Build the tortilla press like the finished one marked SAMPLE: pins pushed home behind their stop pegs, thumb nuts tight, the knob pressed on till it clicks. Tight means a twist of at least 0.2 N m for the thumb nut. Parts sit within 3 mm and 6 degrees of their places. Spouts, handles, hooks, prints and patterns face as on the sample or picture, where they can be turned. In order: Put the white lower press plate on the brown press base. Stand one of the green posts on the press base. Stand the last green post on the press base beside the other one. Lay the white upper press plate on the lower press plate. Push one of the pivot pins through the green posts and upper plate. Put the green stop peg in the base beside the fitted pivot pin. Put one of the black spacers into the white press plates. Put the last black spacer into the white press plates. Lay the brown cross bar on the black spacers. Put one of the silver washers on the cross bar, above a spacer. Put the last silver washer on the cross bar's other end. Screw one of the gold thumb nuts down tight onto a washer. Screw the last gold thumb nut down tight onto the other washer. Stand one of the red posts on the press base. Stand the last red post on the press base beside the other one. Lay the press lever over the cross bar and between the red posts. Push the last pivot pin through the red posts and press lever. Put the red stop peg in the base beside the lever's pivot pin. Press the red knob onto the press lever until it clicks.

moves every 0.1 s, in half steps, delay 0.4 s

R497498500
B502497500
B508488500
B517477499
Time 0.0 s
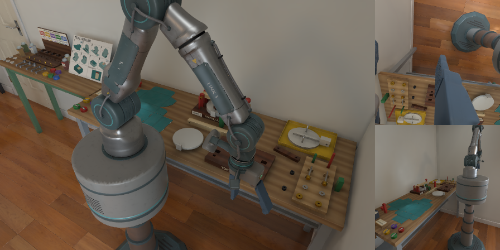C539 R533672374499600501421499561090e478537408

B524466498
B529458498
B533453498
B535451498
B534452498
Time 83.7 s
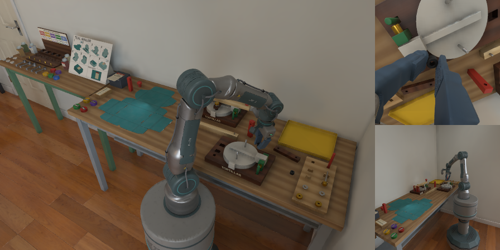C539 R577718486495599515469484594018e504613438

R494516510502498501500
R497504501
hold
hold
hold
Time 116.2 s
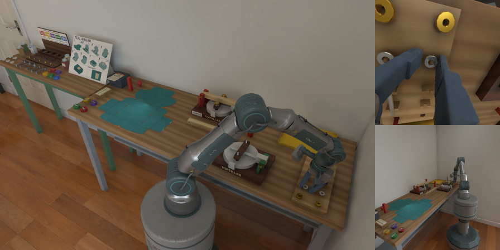C539 R623743440483598513423478560028e551634431

hold
R497480500500500500496
R497462500
R491450506
R481450515
R461456538500498500500
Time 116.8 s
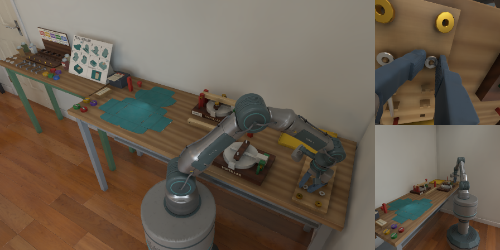C539 R623742440483598513423478560022e550633431

R443464559
R431468573500498500500
R426470576501496501500
R426472576
R425472575501498501500
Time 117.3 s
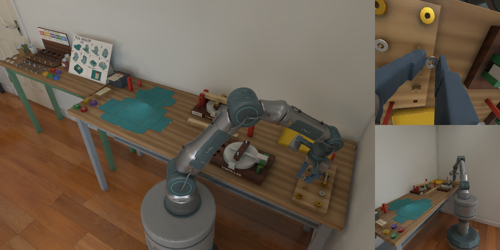C539 R616731448483598513422479559022e540627434

R426472576503498500500
R425472578503496500500
R424472577501496501500
R425474578
R426478579501498502500
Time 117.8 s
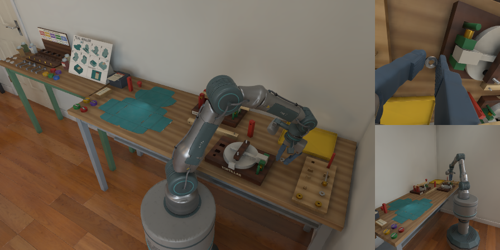C539 R598724466483598512421479558022e527620439

R425482579501496502500
R425488576
R433498570503498500500
R455516546
R478528521
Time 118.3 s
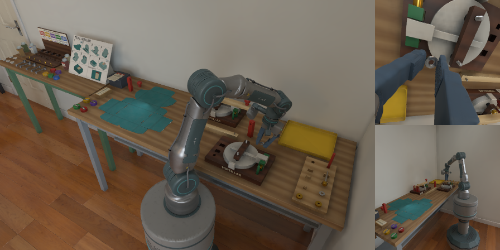C539 R576718490483598511419479555022e510615443

R494520505501500502500
R498506501
hold
hold
R498500494
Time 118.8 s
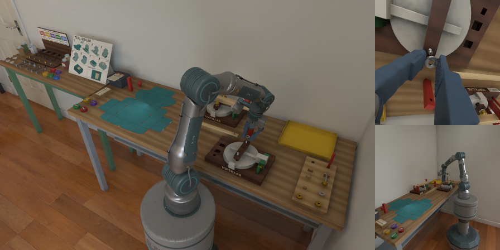C539 R566722500482598511419479554022e508615445

R494502490501498502500
R493504485
R494504487
R494502492
hold
hold
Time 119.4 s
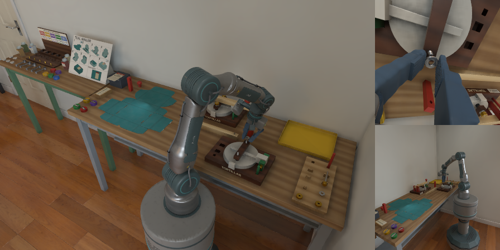C539 R566722499481597512418478553022e508615444

hold
R500502500501498502500
R500506500
R499510498
R497510497
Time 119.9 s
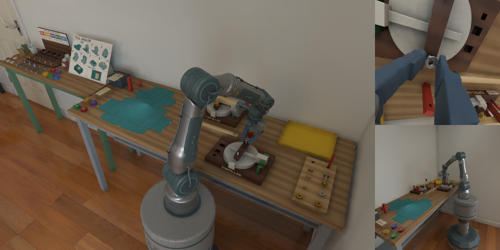C539 R565723498481597512418478553022e507615444

R499508498
hold
R497498500
hold
R497496500500500500510
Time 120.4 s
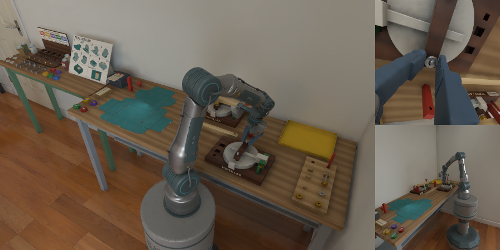C539 R565726497480597512418477552022e509615445

hold
R499498498500500500506
R497498500
hold
hold
hold
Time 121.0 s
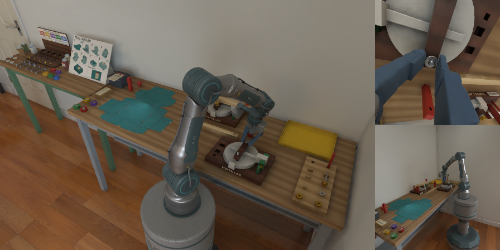C539 R565726498480597512418477552030e509615445

hold
R499480498
R502464496
R521462478
R544474456500502500500
R562492441500504500500
R571506432
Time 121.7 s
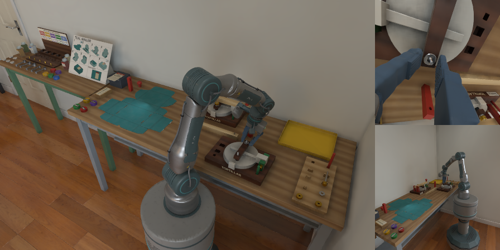C539 R565723498480597512418477552028e507615444

R575512431499502498500
R575514430
R574514430499502498500
R574514430499504498500
R574514432
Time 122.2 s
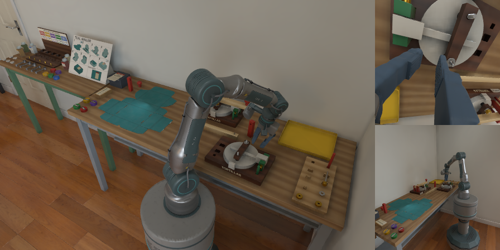C539 R580720484480597513419476554028e515616442

R573512432497502497500
R573512431497502497500
R574512430499504499500
R575514431
R573516432499502499500
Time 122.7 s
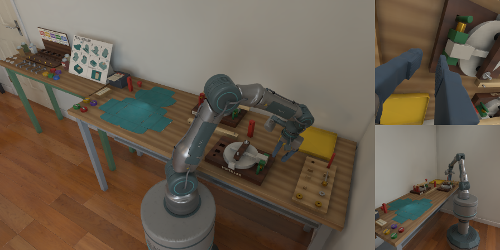C539 R599724467481597514420476555028e527620440

R571516433497502497500
R571518433
R570520437500504497500
R562522441
R543524458499502499500
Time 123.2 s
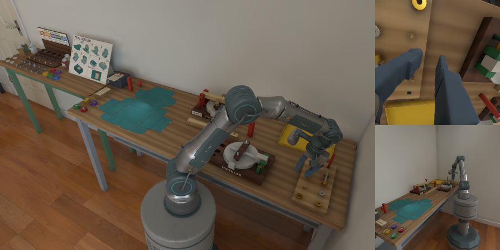C539 R622729447481597514422477558028e547631433

R521526479
R506516494
hold
hold
R497496500
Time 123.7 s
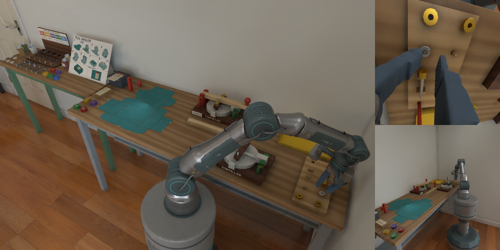C539 R638736432482597514423477559028e560642427

R497498500
R494504500
R492512500
R493516499
R496518499
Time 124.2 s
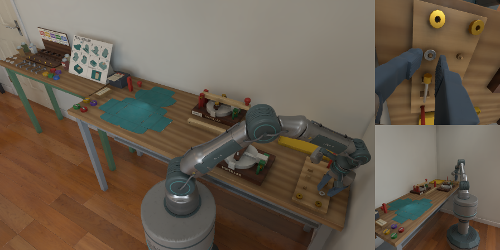C539 R639737432483598513423478560028e560642427

R499516499
R500512497
R499506499
hold
hold
